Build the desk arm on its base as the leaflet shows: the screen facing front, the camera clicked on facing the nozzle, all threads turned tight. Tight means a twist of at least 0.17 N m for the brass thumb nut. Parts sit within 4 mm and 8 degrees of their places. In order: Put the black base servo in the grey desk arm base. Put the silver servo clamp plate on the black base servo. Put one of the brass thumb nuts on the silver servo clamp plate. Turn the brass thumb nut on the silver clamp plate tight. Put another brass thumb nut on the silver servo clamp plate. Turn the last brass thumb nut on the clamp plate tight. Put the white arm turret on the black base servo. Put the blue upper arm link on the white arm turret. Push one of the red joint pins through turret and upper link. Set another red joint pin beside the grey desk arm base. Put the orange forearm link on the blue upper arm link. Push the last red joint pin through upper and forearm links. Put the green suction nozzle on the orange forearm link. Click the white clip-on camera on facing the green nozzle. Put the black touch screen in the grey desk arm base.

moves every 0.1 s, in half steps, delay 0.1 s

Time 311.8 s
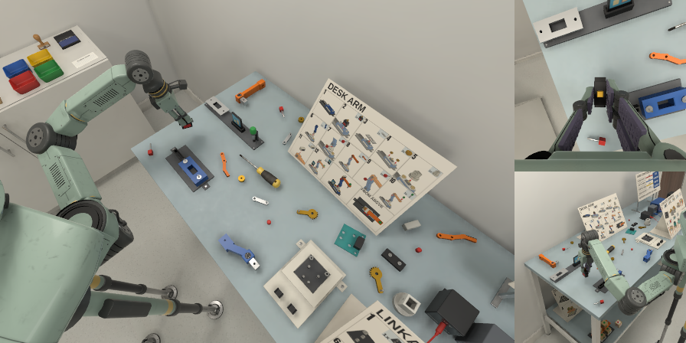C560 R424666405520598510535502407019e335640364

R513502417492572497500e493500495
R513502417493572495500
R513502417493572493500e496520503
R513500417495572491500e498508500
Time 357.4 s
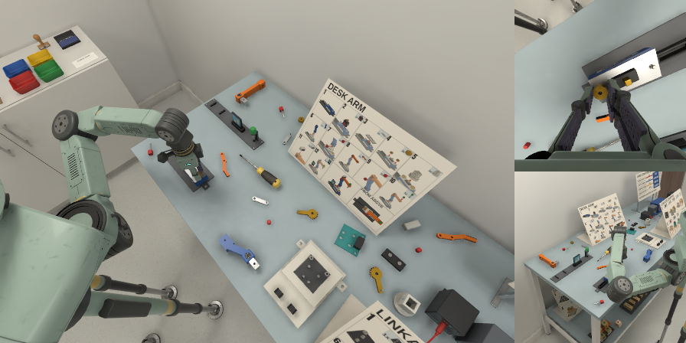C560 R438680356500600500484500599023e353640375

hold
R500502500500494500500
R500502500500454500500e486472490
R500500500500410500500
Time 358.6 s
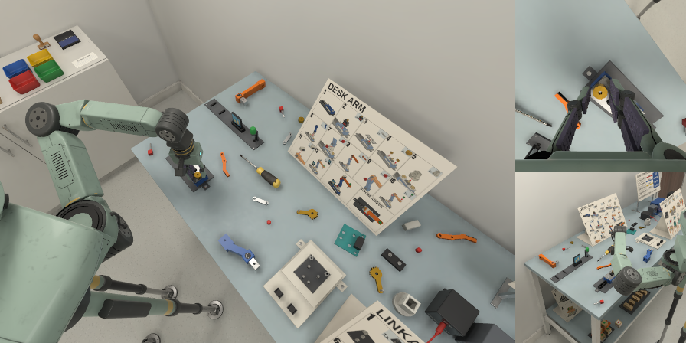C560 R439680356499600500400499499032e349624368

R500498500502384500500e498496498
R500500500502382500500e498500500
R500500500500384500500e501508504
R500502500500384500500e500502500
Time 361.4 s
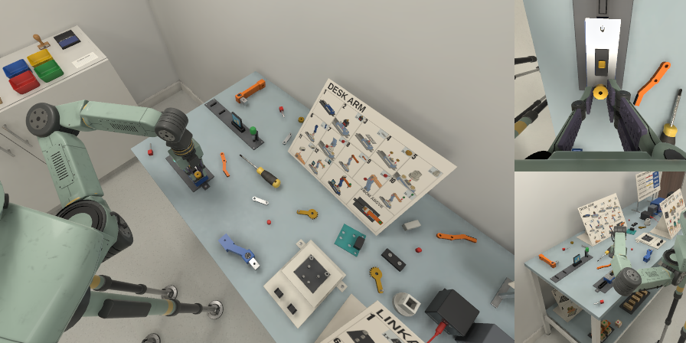C560 R438680356500600499574500568022e349625368

R500500500500592500500e512550525
R500500500500618500500
R502500500500620498500e508532513
R502500500500618498500
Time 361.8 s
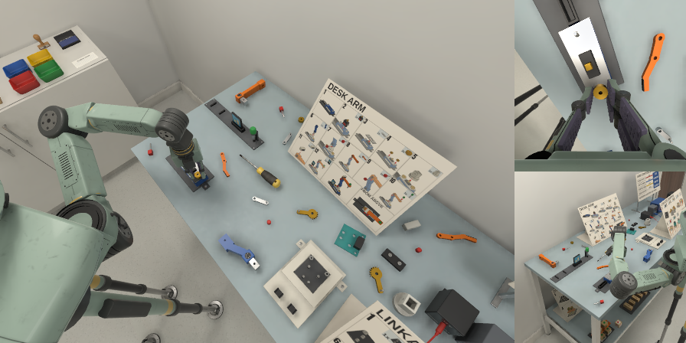C560 R438680356499600500597501523022e351632372

R500500500500618498500e500504500
R500500500500618498500e498504500
R500500500500618498500e495496497
R500500500500618500500e500500500
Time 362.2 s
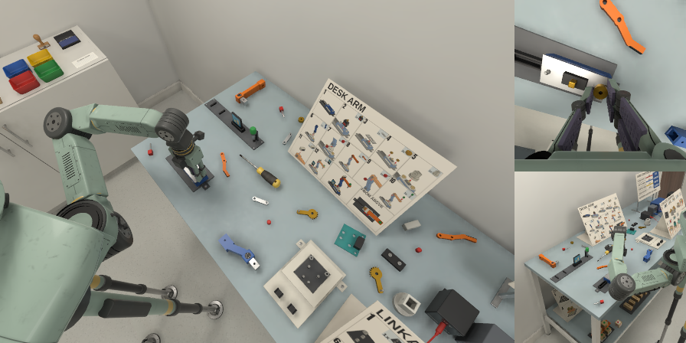C560 R438680356500600500582500443022e351634372

R500498500498618500500e502502502
R500498500498618500500e500494498
R500498500500618500500e500500500
R500498500500620500500e500500500
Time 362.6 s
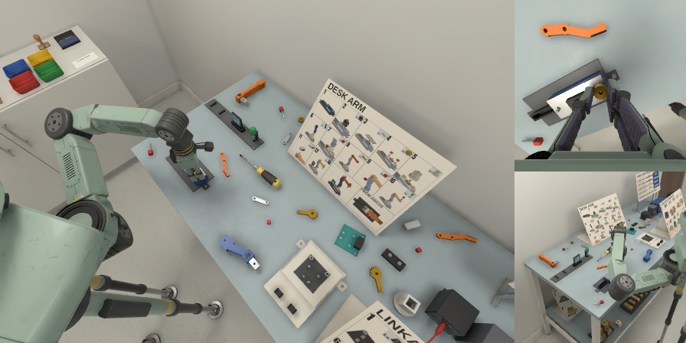C560 R439680356500600500514500401022e351634372

R500498500500612500500e500500500
R500498500500588500500e495486495
R500498500500558500500
R500498500500542500500
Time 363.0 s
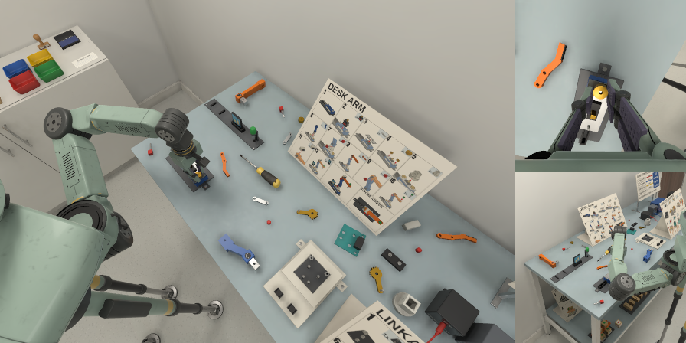C560 R439680356500600500441500419022e351634372

R500498500500540500500e503514506
R500498500500538500500e498496498
R498498500500542500500e493484493
R498498500500568500500e498496498
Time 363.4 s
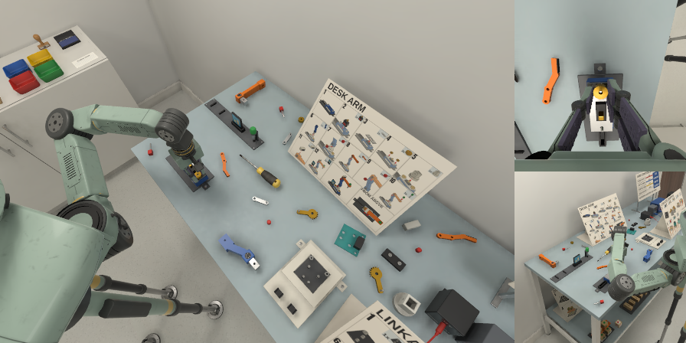C560 R439680356500600500420500440022e351635372

R498498500500598500500e500502500
R498498500500614500500e498498498
R498498500500618500500e502500500
R498498500500618500500e502504502
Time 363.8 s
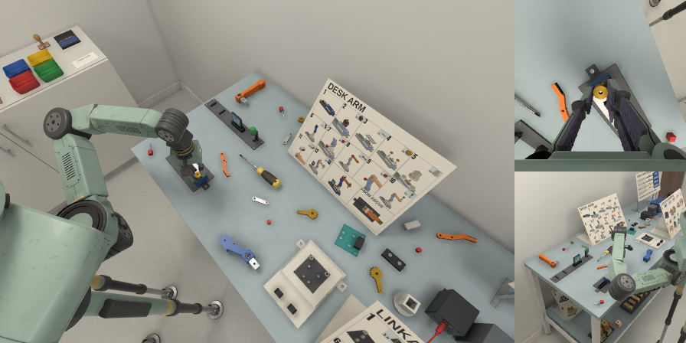C560 R439680356500600500400500497022e351634372

R498498500500618500500e505508503
R498498500500618500500e500496498
R498498500500618500500e503510504
R498498502500616500500
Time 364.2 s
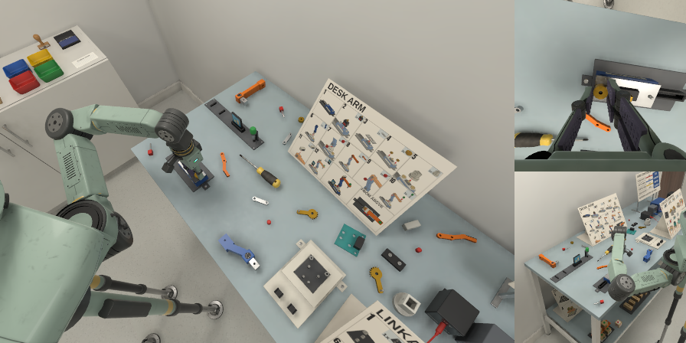C560 R439680356500600500431500572022e351635372

R498498502500610500510
R500498502500572500509
R500498502500528500500
hold
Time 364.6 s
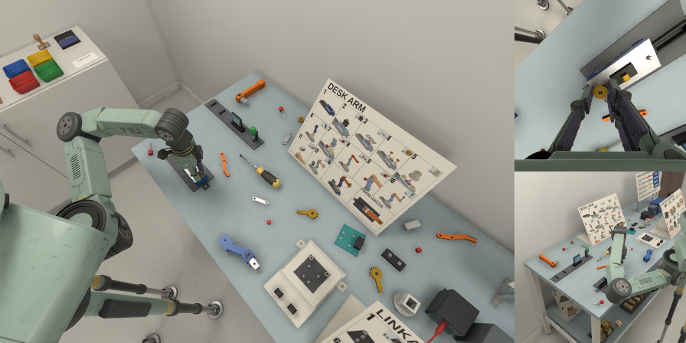C560 R439680356500600500494500600027e353642375

R500500500500494500500
R500500500500454500500e493474491
R500500498500410500500
R500500498500388502500
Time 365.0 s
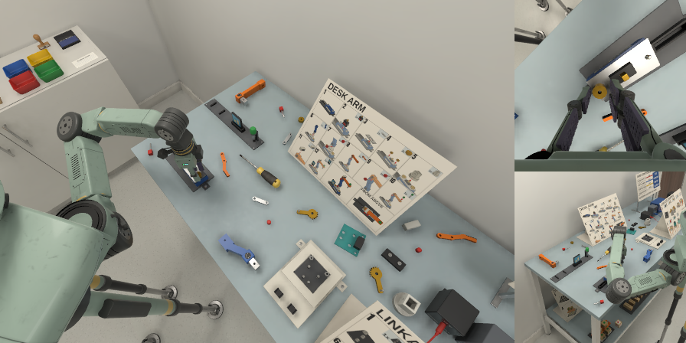C560 R439680356500600500485500599031e353641375

R500500500500384500500e482438474
R500500502500382500500
R498500500500382500500
R500500500500382500500e494470485
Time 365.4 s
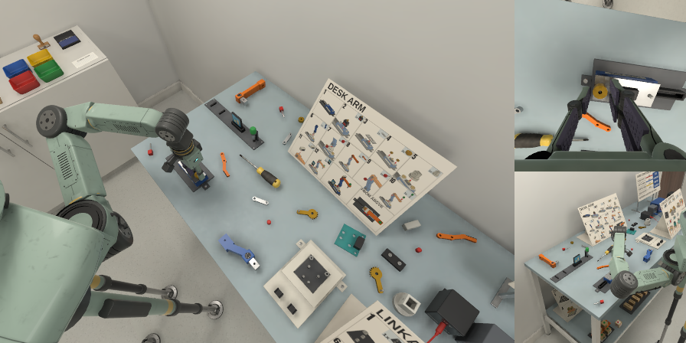C560 R439680356500600500418500557032e350628370

R500500500500380500500e497486492
R500498500500382500500e498498498
R500498500500382500500e501508504
R500500500500382500500e498506502
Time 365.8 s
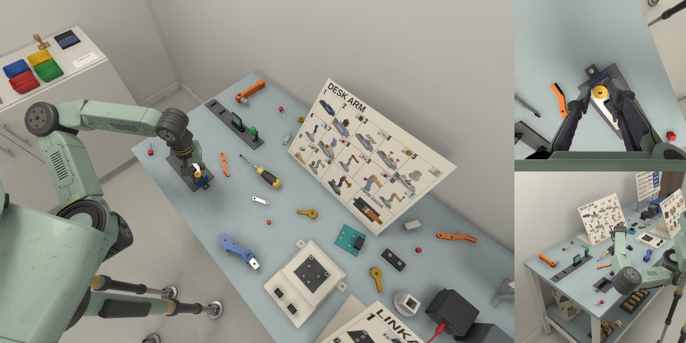C560 R438680356499600500403499477031e349623367

R500500500500384500500e500500500
R500500500502384500500e500500500
R500500500502380500500e499494496
R500500500500380500500e500500498
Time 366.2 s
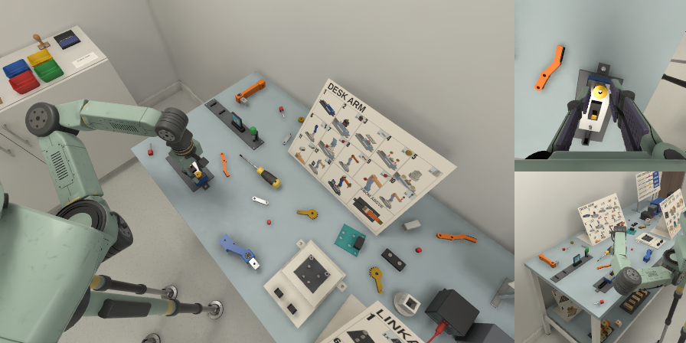C560 R439680356500600500450500413031e349624368

R500500500500384500500e501508504
R500500500500384500500e500502502
R500500500500384500500e500500500
R500500500500382500500e499494496
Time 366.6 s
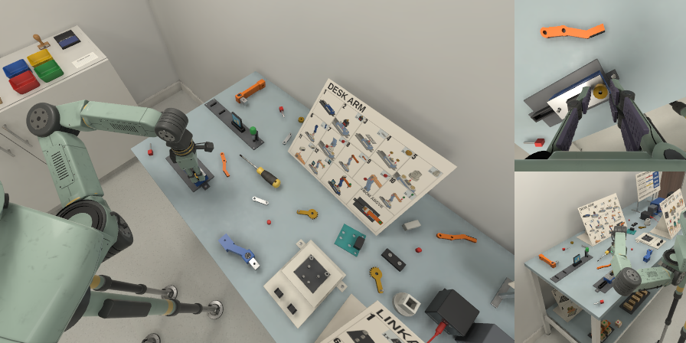C560 R439680356500600500532500405031e349624368

R500500500500380500500e498498498
R500500500500382502500e500496500
R500500500500384500500e500504502
R500500500500384500500e500504502
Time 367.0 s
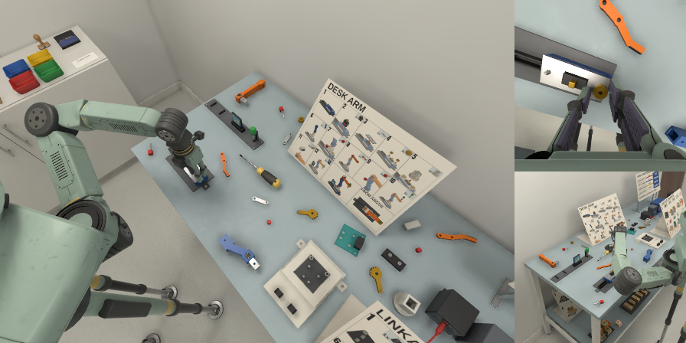C560 R438680356500600500592500461031e349624367

R500500500500380500500e500504502
R500500500500380500500e500496498
R500500500500390500500e499488494
R500500500500430500500
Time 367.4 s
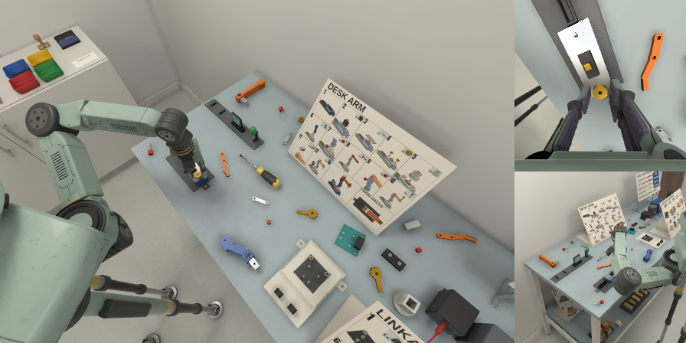C560 R439680356500600500591500542031e349624368

hold
hold
R500500500500500500469
hold
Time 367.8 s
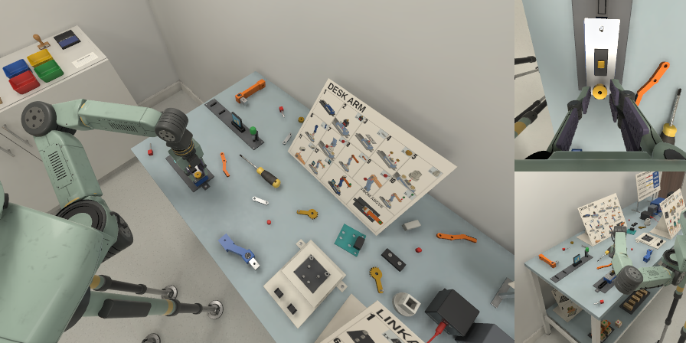C560 R439680356500600500574500567031e349622367

hold
hold
hold
hold
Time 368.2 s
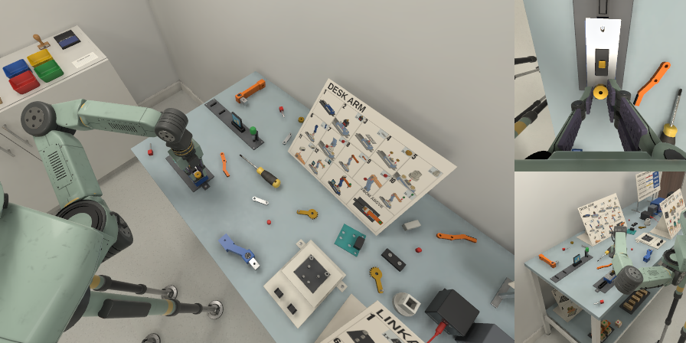C560 R438680356500600500574500568023e349622366

hold
hold
R500500502500544500500e504530516
R500500502500588500500
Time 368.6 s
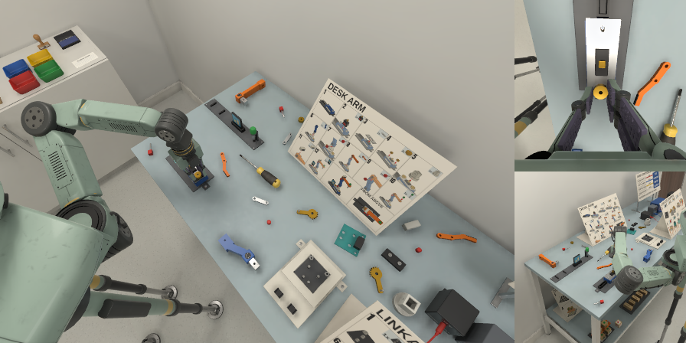C560 R438680356500600500575500567022e349622367

R502500502500612500500
R502500500500610500500
R502500500500612498500e506530511
R502500500500614498500e503518506
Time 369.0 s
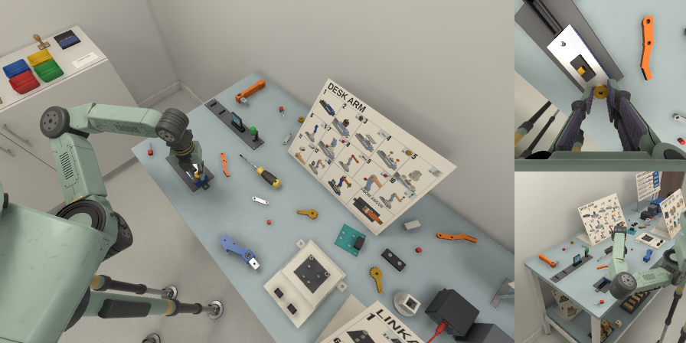C560 R438680356499600500600501497022e351632372

R502500500500614498500e500504500
R500498500498612498500e500508502
R500498500498610500500e498500500
R500498500498612500500e498496498
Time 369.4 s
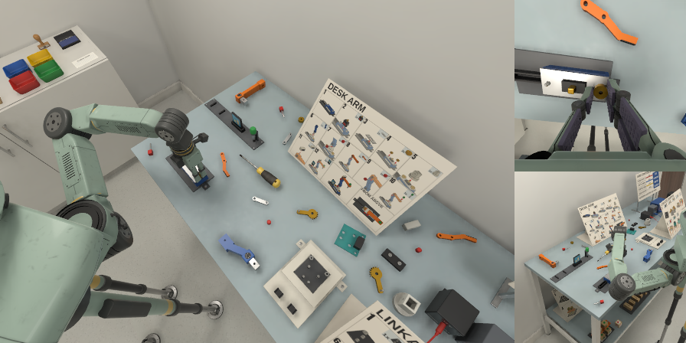C560 R438680356500600500567500426022e351634372

R500498500500610498500e500500498
R500498500500610498500e500504500
R500498500500612500500e501508504
R500498498500610500500e500494498
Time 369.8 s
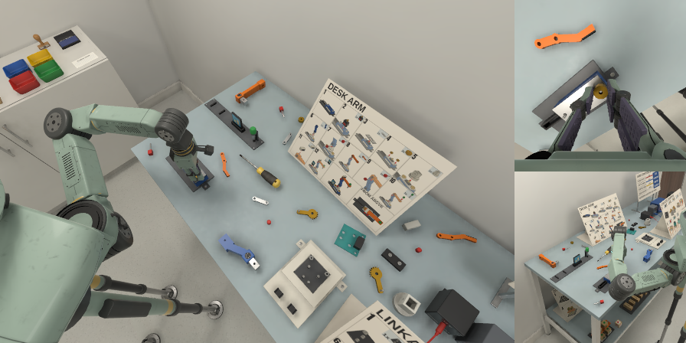C560 R439680356500600500496500400022e351634372

R500498498498612500500e500494498
R500498500498610500500e500494498
R500498500500612500500e500504502
R498498500500614500500e500500500
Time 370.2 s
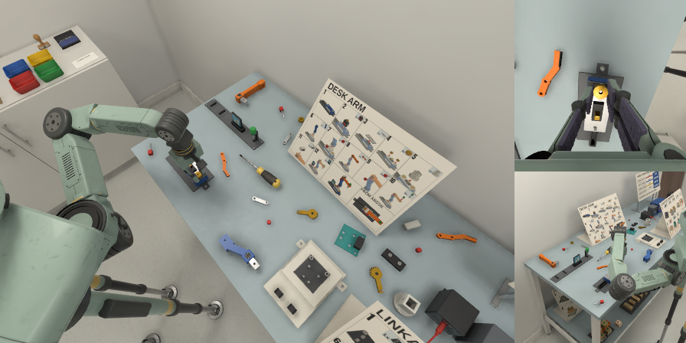C560 R439680356500600500426500433022e351634372

R498498500500612500500e500496498
R498498500500604500500e502500500
R498498500500582500500
R498498500500552500500e503510504
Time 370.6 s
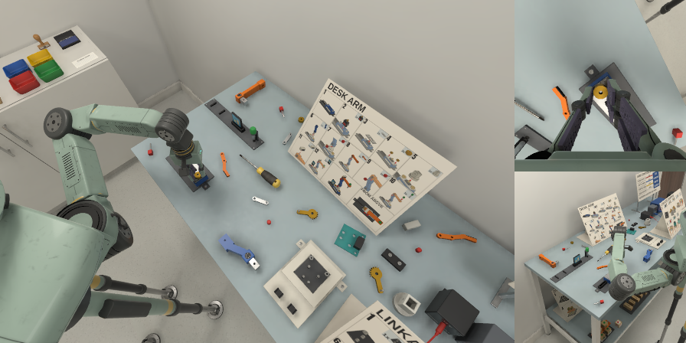C560 R439680356500600500400500502022e351634372

R498498500500536500500e497490496
R498498500500532500500e495478491
R498498500500530500500
R498498500500530500500
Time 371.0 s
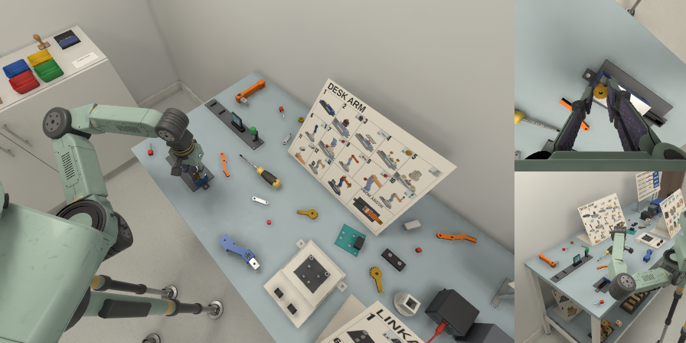C560 R439680356500600499404500528022e351634372

R498498500500524500500
R498498502500516500500
R498498502500510500500
R498498502502510502500
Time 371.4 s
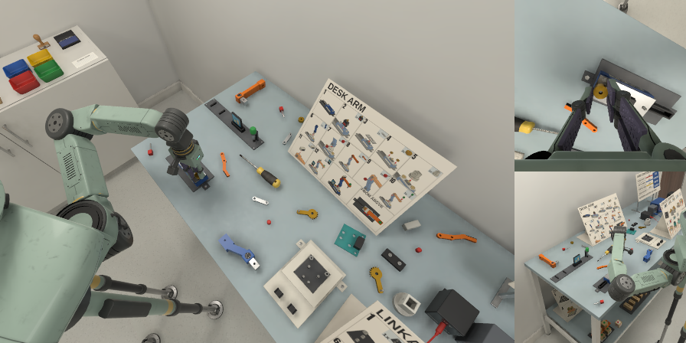C560 R439680356500600499409501542022e351635373

R498498500502512502500
R498498500500512500500
R498498502500510500500e497492496
R498498502500510500500e497486494
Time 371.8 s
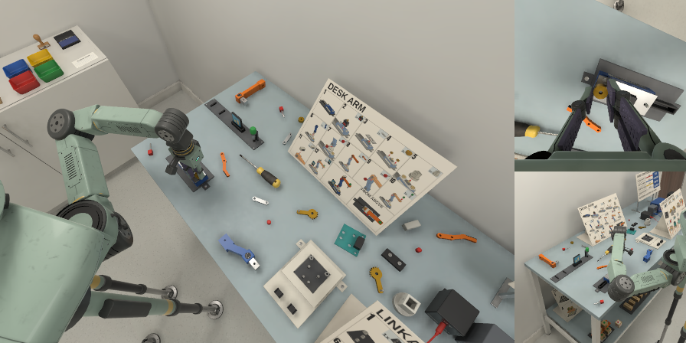C560 R439680356500600499413501549022e351636373

R498498502502510500500e497482492
R498498502502510500500
R500498502500510502500e499486496
R500498502500512502500
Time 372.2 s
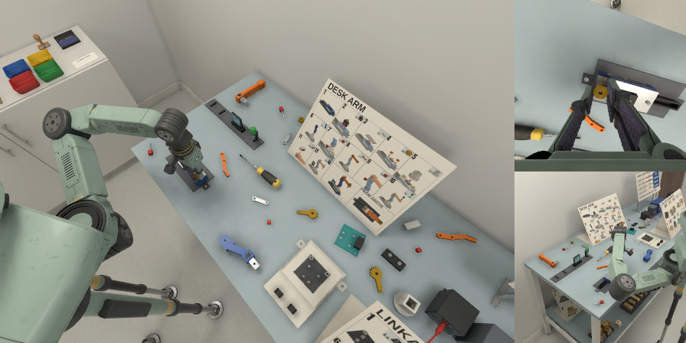C560 R439680356500600500417501555022e351634372

R500500502502520500500e502498500
R500500502502528500500
R500500502500532500500
R500500502500530500500
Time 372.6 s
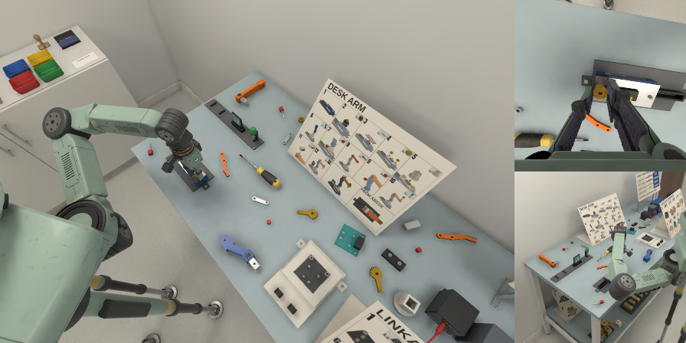C560 R438680356500600500426500567023e351634372

R500500502500522500500
R500500502502516500500
R500500500500496500500
hold
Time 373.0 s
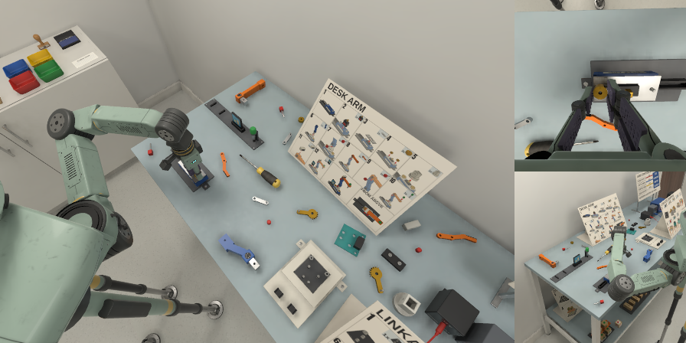C560 R438680356499600500436500577022e352636373

hold
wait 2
R500500500500510500500
R500500500500518500500e497490496
hold
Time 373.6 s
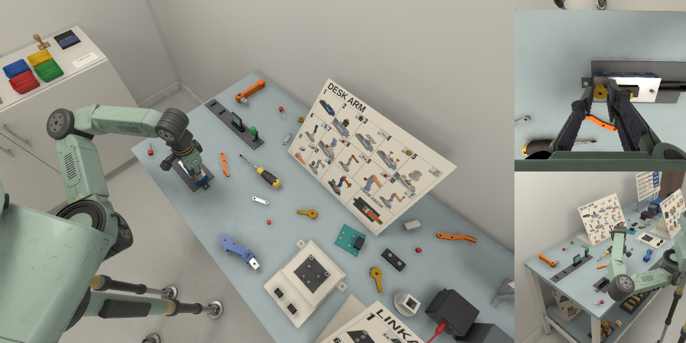C560 R438680356499600499434500576022e352636373

R500500500500506500500
hold
hold
R500500500500502500515
hold
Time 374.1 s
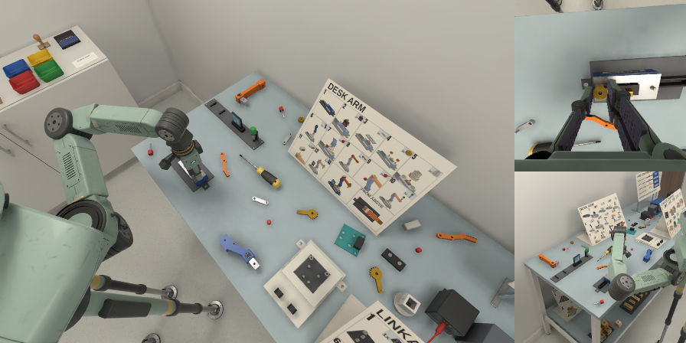C560 R438680356499600499439500579022e351635372

hold
hold
hold
hold
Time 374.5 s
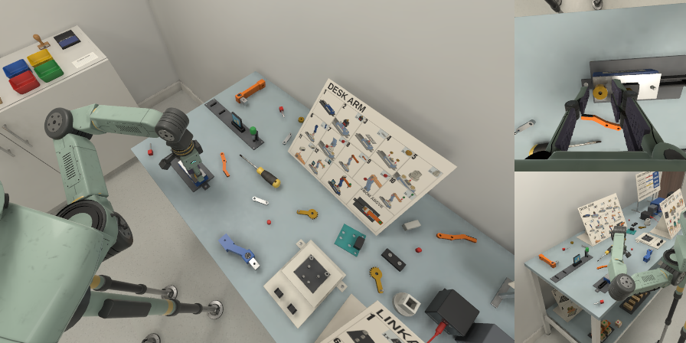C560 R438680356499600499439500580038e351635373

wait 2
R500476500
R505452503500496498508
R524436515501478496500
R545438530501458494500
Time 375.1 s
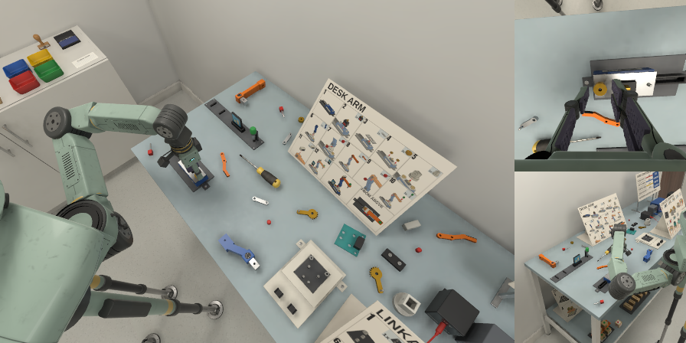C560 R439675356500600499439501579039e352633372

R564452542503440492500e538442495
R576470550503428490500e544444494
R578482554503426490500e551470505
R578482556504424487500e557490514
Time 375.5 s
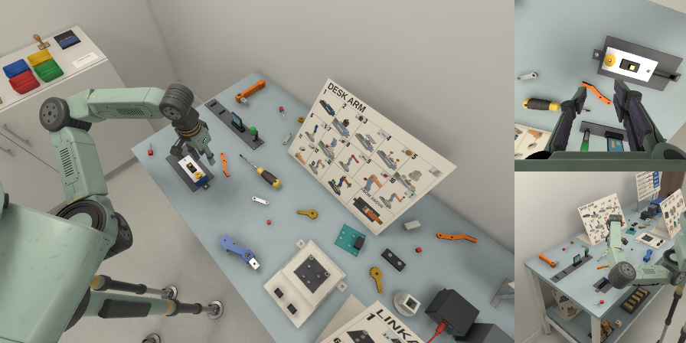C560 R450665364505600502414504550046e359622371

R580482555504422487500e561504520
R580482553504422485500e563504517
R580484555502424486500e564498511
R580482555500424484500e564506513
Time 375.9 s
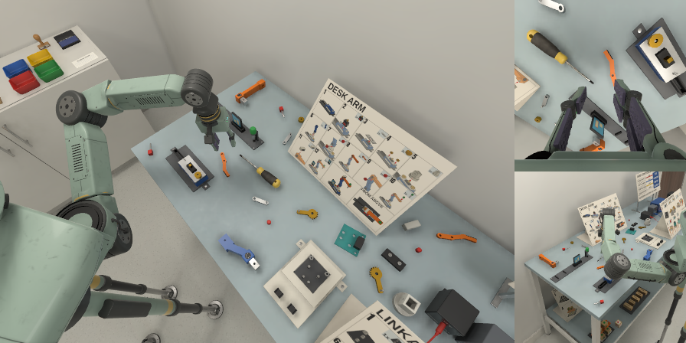C560 R466661376511599508401511498046e372621375

R582484555500422482500e566506511
R580490553497426480500
R578496554497426480500e559508504
R580504555497426478500e562522508
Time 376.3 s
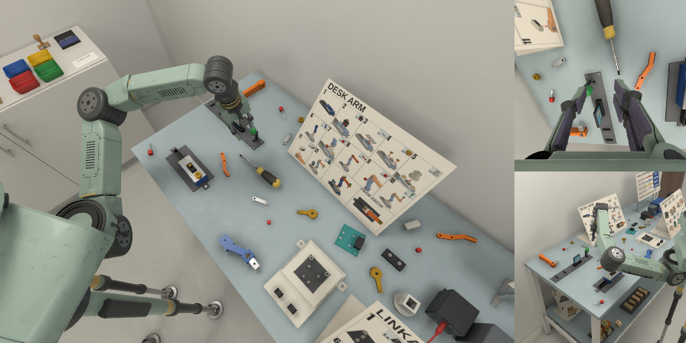C560 R483658387516598513417521448046e385621377

R580514553495426477500e560526508
R580518553492426475500
R580522553490426473500
R580524553488428473500
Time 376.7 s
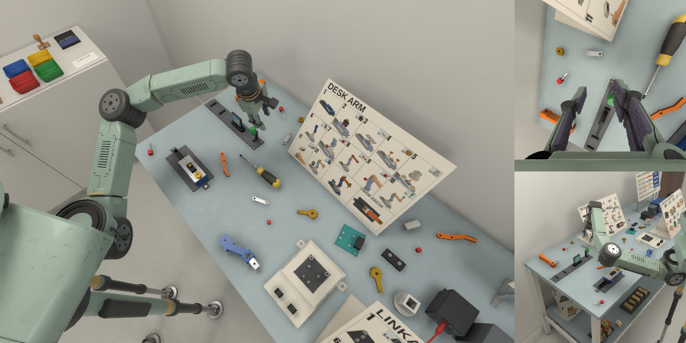C560 R499660398522596519458527413046e398625378

R580524555488428473500
R580522555488428471500
R580522553488430471500
R580524555488430469500
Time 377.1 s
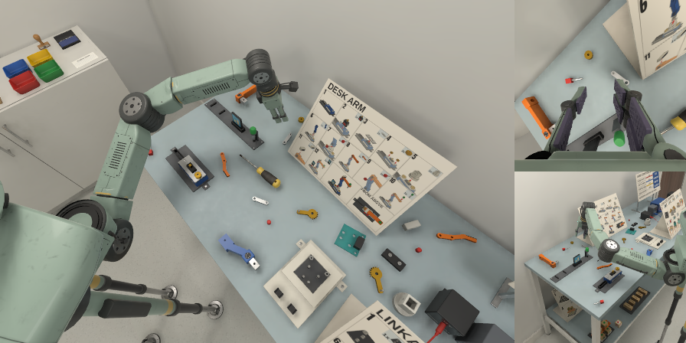C560 R515664409528593523511521403046e411628377

R578526552488432471500
R573530548488434471500
R554538537491452479500
R531542522496472486500
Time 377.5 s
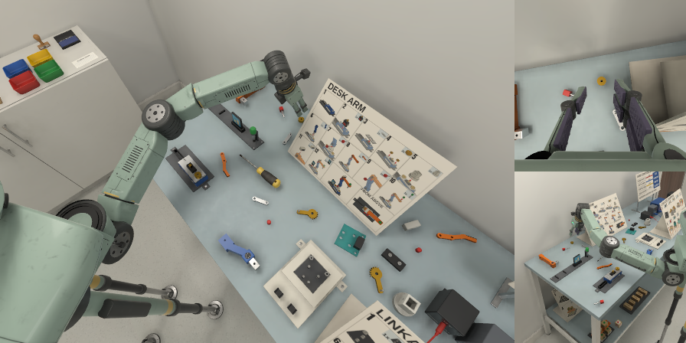C560 R530669420533590530558505419046e427633373

R512530511499488494500
hold
R502502500
hold
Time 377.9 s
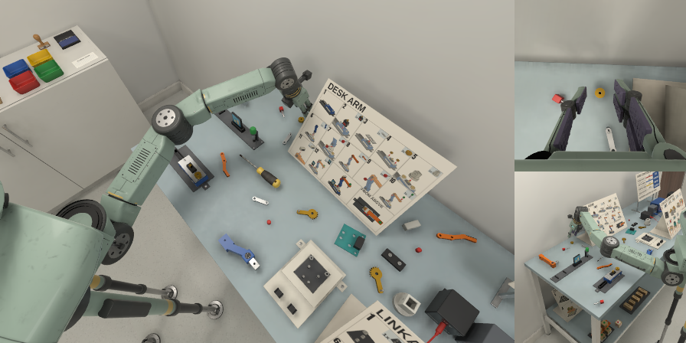C560 R535674423534588532568500427046e430636372

hold
hold
R500520502
R501542504
